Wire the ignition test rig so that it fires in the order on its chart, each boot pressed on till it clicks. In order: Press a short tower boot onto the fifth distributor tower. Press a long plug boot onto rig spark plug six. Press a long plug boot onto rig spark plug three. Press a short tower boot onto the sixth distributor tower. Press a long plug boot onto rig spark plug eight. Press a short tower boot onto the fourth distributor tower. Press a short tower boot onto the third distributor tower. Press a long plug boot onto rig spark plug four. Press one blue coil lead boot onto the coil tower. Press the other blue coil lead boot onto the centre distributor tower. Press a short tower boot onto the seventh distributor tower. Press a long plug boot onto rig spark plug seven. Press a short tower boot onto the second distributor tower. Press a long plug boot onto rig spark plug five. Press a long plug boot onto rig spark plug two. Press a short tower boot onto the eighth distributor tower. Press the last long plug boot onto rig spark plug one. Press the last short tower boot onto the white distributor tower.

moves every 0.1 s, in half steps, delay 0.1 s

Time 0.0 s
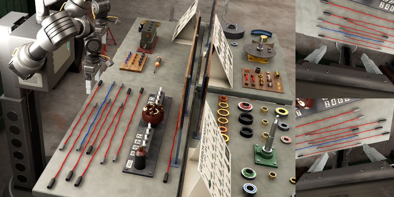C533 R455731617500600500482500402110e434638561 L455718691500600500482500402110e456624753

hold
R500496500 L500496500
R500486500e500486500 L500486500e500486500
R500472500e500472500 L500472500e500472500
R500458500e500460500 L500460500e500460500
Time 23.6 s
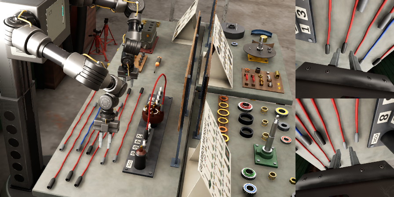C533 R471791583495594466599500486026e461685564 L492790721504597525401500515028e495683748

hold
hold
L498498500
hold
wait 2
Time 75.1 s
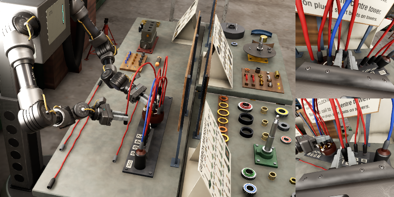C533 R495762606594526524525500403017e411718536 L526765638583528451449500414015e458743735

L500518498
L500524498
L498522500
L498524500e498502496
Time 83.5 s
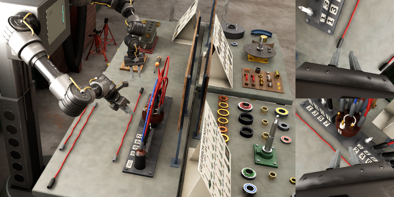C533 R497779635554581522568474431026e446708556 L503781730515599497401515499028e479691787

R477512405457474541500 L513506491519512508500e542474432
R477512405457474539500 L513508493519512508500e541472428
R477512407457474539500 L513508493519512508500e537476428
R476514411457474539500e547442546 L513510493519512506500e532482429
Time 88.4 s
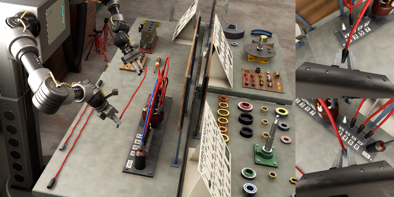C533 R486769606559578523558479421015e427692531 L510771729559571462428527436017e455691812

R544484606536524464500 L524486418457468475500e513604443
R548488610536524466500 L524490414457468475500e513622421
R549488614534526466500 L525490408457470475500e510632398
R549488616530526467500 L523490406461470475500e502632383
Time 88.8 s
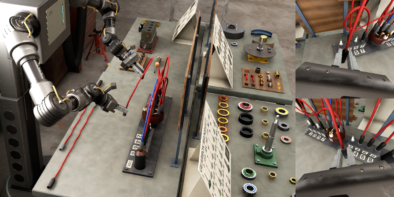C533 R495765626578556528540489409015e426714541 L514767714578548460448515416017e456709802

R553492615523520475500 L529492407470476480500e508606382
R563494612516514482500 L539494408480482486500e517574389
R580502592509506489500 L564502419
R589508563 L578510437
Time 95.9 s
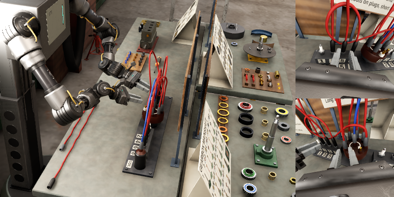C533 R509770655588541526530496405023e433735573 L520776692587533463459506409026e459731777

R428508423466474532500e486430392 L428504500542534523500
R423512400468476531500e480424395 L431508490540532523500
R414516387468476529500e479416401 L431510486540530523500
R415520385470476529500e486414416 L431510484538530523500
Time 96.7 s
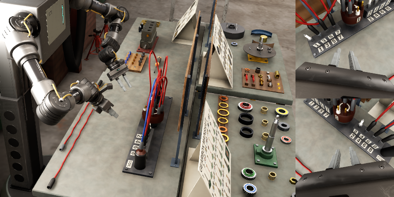C533 R478774621555580525564478427028e428707538 L491778690555574461423527443026e473709783

R429518403475480525500 L446510494532524518500e591420358
R425518397473480527500 L446512496536524520500
R420518390470478529500 L442512493540526521500
R415518385468476529500 L438512493542528521500
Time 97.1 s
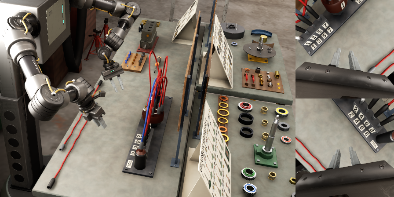C533 R464777602539591517577478440028e423697530 L480779688539587470411527462026e490695759

R413518383468476531500 L437512491542528521500e520462349
R411520381468476531500 L433512490542528523500e506464360
R413520381466476530500 L433510488542528523500e495474369
R415522385466476530500 L435512488542530523500e484480375
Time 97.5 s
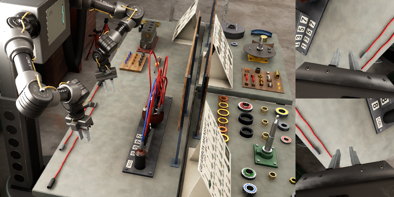C533 R447781579519598502589484458028e414690524 L467782686522597489403520488026e494688730

R416524388464474532500e491490493 L435518490544532523500e476484374
R422528394468478529500e493488495 L441524491538528521500e470500392
R431534403475482523500e479494490 L445532490530520516500
R441532419484490514500e459498487 L455532491519512510500
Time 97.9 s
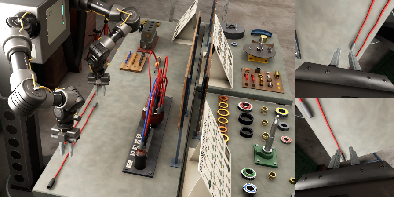C533 R431785558501598481597495476028e410687521 L455785684507599513401506512026e490685707

R455524440e445500486 L466526494507506505500
R472514466e455500489 L480514498
hold
R500500498
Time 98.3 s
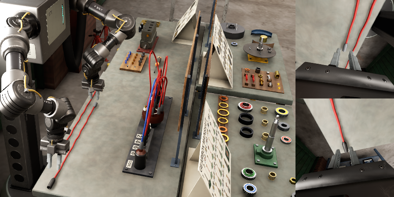C533 R421791545495597475598500481028e401687519 L447791683504598521402500518026e486691699

hold
hold
R499522494500498500500 L500522504
R497542490 L499544510
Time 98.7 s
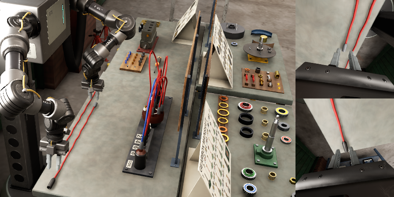C533 R421791544495597475598500481028e400687518 L447791683503598520402500518026e486691699

R495550487 L498552514
R497546488 L501548512
R499542488 L501544510
R499536490500500500500 L501538508
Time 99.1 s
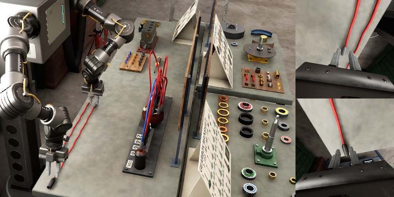C533 R421800542495597475598500482028e400691519 L447800685503598521402500518026e484698701

R499528494 L501528506
R498518496 L502518504
R498510498 L500510502
R500502500
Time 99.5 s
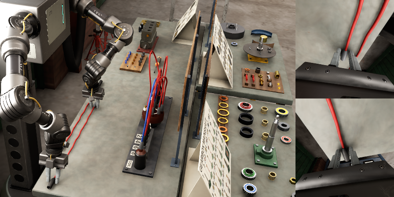C533 R420806540495597475598500482028e400694520 L447806686503598521402500518026e483703703

hold
R500500500500500500472 L500500502500500500474
hold
R500502500 L500502500e500508504
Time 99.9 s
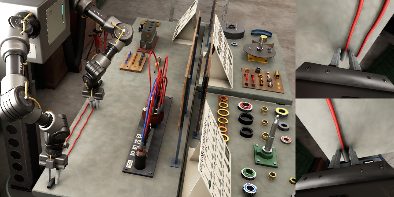C533 R420806540495597475598500482020e400694520 L447807686503598520402500518021e483703703

Le500508504
hold
hold
R507464507505504495500 L506464499494496497500
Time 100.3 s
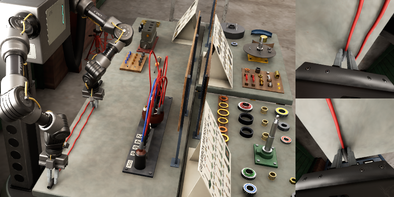C533 R420806540495597474598500482017e400694520 L447807686503598521402500518015e483704704

R517430512510510487500 L514428498485492494500
R536420522519520476500 L532418502471484489500
R552438534528526469500 L545436507462478483500
R566448540532530464500 L559446511456474483500
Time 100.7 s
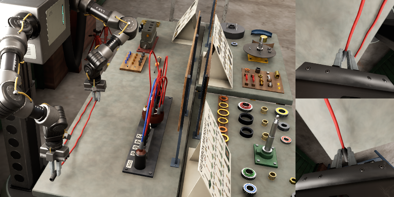C533 R425795543504598483596491472017e393687517 L452794686508599508401507510015e488696710

R574452541533532462500 L567450510454474483500
R574454539533532460500 L569452510454474483500
R574454541533532460500 L565454510454474483500
R572454539533532460500 L563452509454474481500e474516688
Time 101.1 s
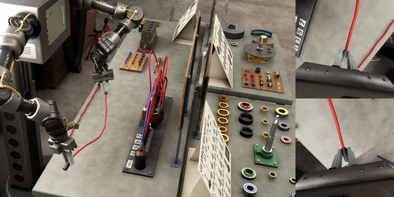C533 R439785551528596501582476449017e383681515 L465784688521596480403519487015e494691735

R574454541533532460500 L563452509454474481500e440538706
R574454541533532460500 L566450508454474481500e405562710
R576454543531532459500 L568450506452474480500e375580693
R577458551531532459500 L569452498452476478500
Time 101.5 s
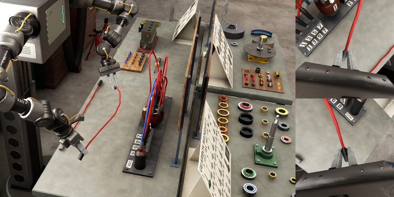C533 R454776559554583512561471426017e379680515 L477775689538582458410522463015e485696773

R579464564533532460500 L568456486454474477500
R581474582533532462500e560574519 L559468463454474479500
R583482596530530463500 L551478444456476481500
R584488604528528467500 L544486433460478481500
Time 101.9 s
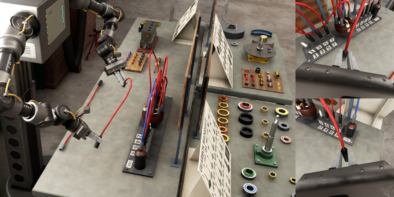C533 R470769573577563514536476410017e385689517 L489767685556561444421519441015e465713791

R582490608526528469500 L539488428462478481500
R578490610524528469500e576646593 L531490425462478481500
R576492610524526469500e571646615 L529490425464478484500
R576492610522524470500e568632627 L529490425468480484500
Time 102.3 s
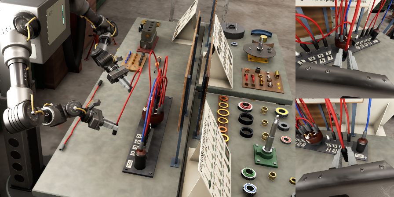C533 R487767594590542508514488402017e401714529 L497765671571538440433510427015e456732779

R578492608519522476500e565612634 L533490423471484487500
R584494604514516484500e568582627 L538492420479488491500
R592498595509510489500e570550611 L546494419485494494500
R597504568e569518579 L557502422492498497500
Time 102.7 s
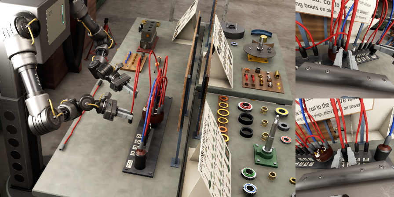C533 R503765615596528500501498400017e414736554 L505763656579523443442501419015e453743760

R600508540e564494552 L569508427
R587512516500500500500e549486528 L565512443
R564512505e534486516 L549510459
R532508502 L525506479
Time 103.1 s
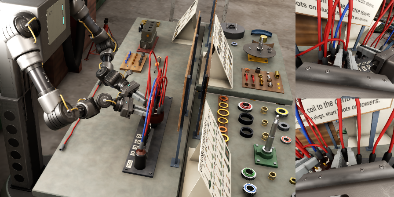C533 R522767622597526499499500400017e426737566 L518765644580521443442500418015e459742747

R510502503
hold
hold
hold
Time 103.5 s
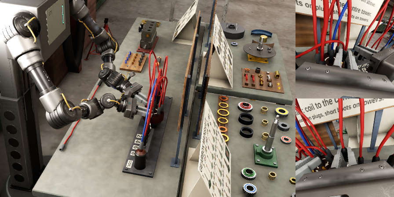C533 R524767622597526499499500400017e429736567 L520765642579521443442500419015e460741744

hold
R502508500 L500508500
R500516500 L498516500
R500526500 L498522500
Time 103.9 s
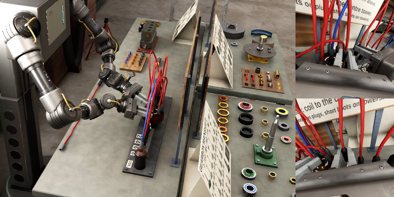C533 R524768622597526499499500400017e429736567 L520766642579521443442500419015e460741744

R500532500 L498522500
R500534500 L500524500
R500536500 L500526500e497504492
R500534500 L500530500e497504490
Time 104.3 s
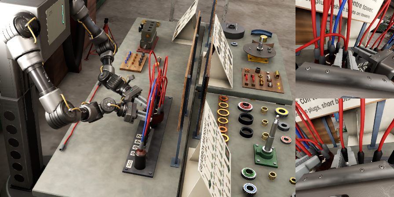C533 R524775622597526499499500400017e427738570 L520770642580520443442500419015e458743743

R500536500 L500530498
R502528500 L500530498
L500520498
R502510500 L500514498
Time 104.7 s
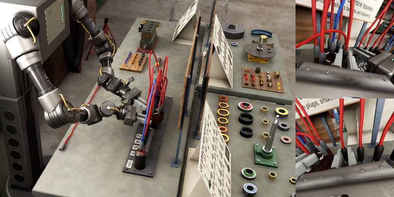C533 R524778622597524499499500400017e426740572 L520772642580518443442500419015e458743741

R502502500 L500506498
hold
hold
hold
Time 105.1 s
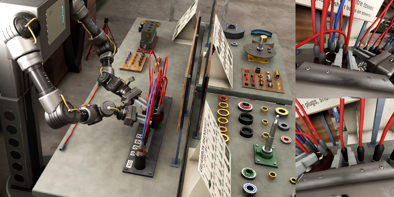C533 R524779622597525499499500400017e426740572 L520772642580520443442500419015e458743742

hold
hold
L502500500500500500500
hold
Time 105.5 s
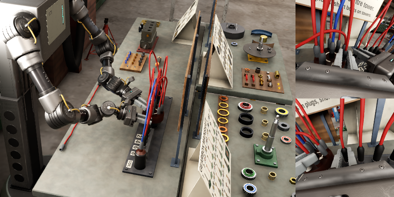C533 R524779622597526499499500400017e426740572 L520772642580520443442500419015e458743742

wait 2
R500500500500500502510 L502502498500500500510
R500500500500500502509 L502502498500500500508
hold
L500498500
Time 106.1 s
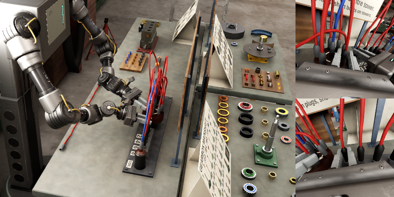C533 R524779622597526499499500400020e426740571 L520773642580520443442499419025e458743742

R494498499 L493498505
R462492500 L469492523502500500500
R423484501498498502500 L443488540506502503500
R397480500491490511500e460494447 L430484546515508508500
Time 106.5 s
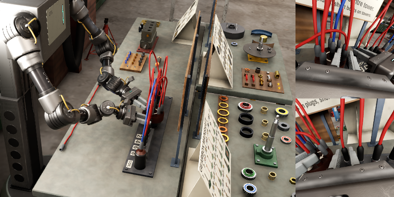C533 R522778622596527499499500400026e425740570 L518772643580520443442500419023e457743744

R391480501481480522500e468474428 L434482545527516511505e519472575
R404488497474472531500 L444490546539522515500
R414498494470468537500 L451500555544526517500
R417504486467466538500 L447510572546528519500
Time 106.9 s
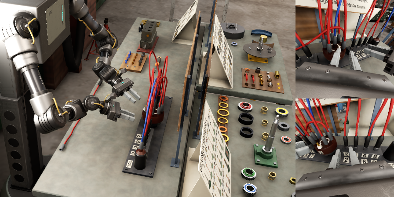C533 R501775622592540507512489401026e418736558 L505769653572535441434509425028e459739758

R414508482470466537500 L441514590546528519500e537418593
R412510480470466537500 L436518597544526517500e539412583
R412512480472468537500e526400435 L436520597542526517500
R416514478472470535500e558390454 L441522592540524517500
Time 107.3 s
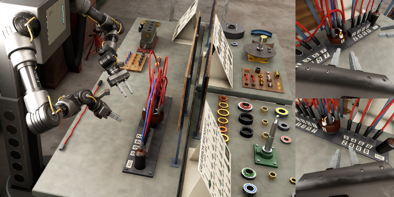C533 R484776619576564515539475411026e416723542 L493771669555561444420520443028e466724776

R420514477474470533500e587382482 L445522590540524517500
R418516474472470535500e609386511 L443524594542524517500
R413516470469470539500e616404540 L438522601546524519500
R409518467467468540500e615424564 L437524607548524520500
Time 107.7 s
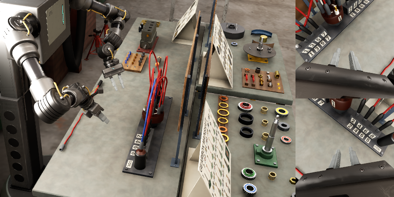C533 R468778616556581516562472427026e430702537 L481775686539580455410524464028e474708782

R410516463465468540500e610438579 L437524611548526520500
R410516463465468540500e600448590 L435524611550526520500
R411514467465468540500 L435522609550526520500
R411514469465468540500 L437522605550526520500e542464430
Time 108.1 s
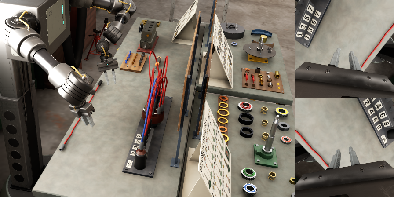C533 R449781610531595507583477449026e449690550 L467780708522595477403520488028e483696777

R417516472465468538500 L442522598548526520500e537470422
R425520473468468536500e551506599 L447526590546526517500e532482413
R428530476470472533500e534524587 L450534587541522515500e518508430
R436534478477480524500e519538565 L457536578531516510500
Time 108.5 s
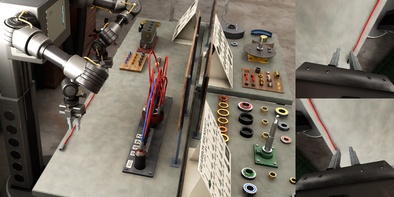C533 R432785605506599489596491473026e461689568 L455784727508600505401507511028e490692764

R447530486488490513500 L465532562517508506500
R465520492 L475520541
R482510496 L486510520
R496504498
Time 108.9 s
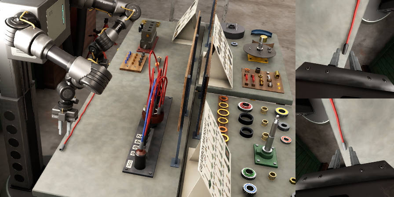C533 R422790601496598480598500482026e463697576 L448790740504598519402500519028e488697762

hold
hold
R498522496 L502522504
R497542492500502500500 L501544508
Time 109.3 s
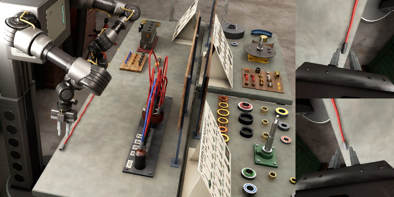C533 R421791601496598479598500482026e462697576 L447791740504598519402500519028e488697763

R497552490 L499552512
R499548490500502500500 L501548510e472534537
R499542490e469534470 L501542508e467536540
R499536492e464536466 L501538508e470530533
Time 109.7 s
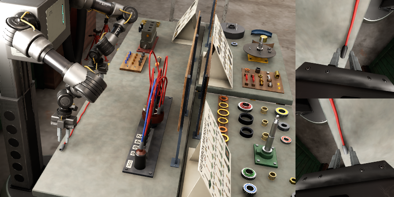C533 R421800599496598479598500481026e457704571 L447800742504598519402500519028e484703769

R499528494 L501528506e479520522
R498518496 L502518502
R498510498 L500510502
hold
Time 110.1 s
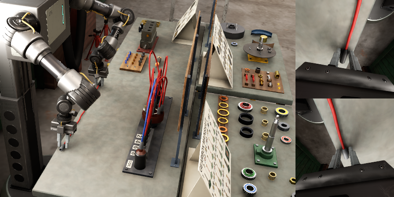C533 R421806598496598479598500481026e452709566 L448806744504598519402500519028e479708774

R500500500 L500500500
R500500500500500500474 L500500500500502500472
hold
L500502500
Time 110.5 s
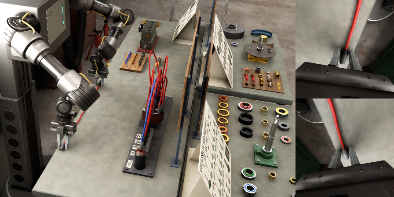C533 R421806598496598479598500481026e452709565 L448807744504598519402500519028e479708774

hold
hold
hold
hold
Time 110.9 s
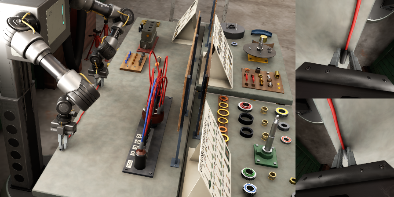C533 R421806598496598479598500481015e452709566 L448807744504598519402500520023e479708774

hold
hold
hold
R507464505505504495500 L506466499494494497500
R517430508511508489500 L515432496487490492500
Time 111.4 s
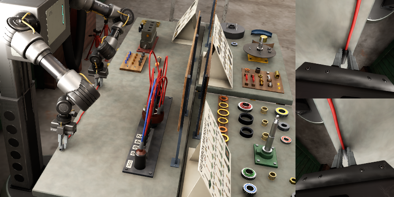C533 R420806598496598479598500481015e452709566 L448807744504598519402500519017e479708774

R539422515520514480500 L533424494473482487500
R558436521529522473500e457452406 L551438494464476482500
R573446527536526468500e417470380 L567448494456470479500
R578450525536526466500e397482379 L575452495454470477500
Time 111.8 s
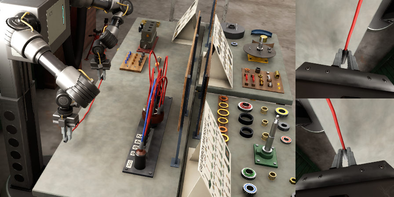C533 R428793601506599492595491471015e450700556 L454794742510599504401510507017e474697790

R582452524536526466500 L579450495454470477500
R584452524536526466500 L581450495455470475500
R586450526538526464500 L583450496453470474500
R586450524536526464500 L583452498455470475500
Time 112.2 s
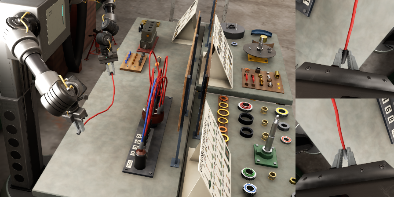C533 R444784606529595512585481451015e431697535 L469785741527594479404523481017e452689815

R586448524536526464500 L581452497455470475500
R586450524536526464500 L579454495454470477500
R585454528536526464500 L580456491454470477500
R585458534536526464500e448568516 L580460485455470475500
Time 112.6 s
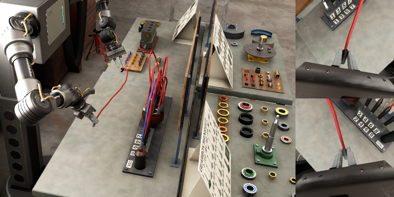C533 R460774611553581527569477432015e411703527 L485775740547578460415527454017e440685822

R581466548537526462500e467590540 L578468471455470475500e518540482
R578476559536526464500e480612566 L573478460454470477500
R574482569536528464500e488626589 L573482448454470477500
R574484573534528464500 L571484444454468477500
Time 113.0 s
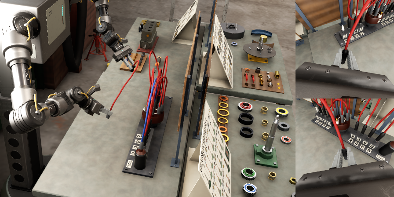C533 R476767621575558533551482416015e405719534 L500769735567555451431521430017e442692819

R574486575534528466500 L571486442456468477500
R575488579532528467500 L573488440458470477500
R583490582527522475500 L580488437468476482500
R591494581518514482500e555546617 L588492434477484487500e548560419
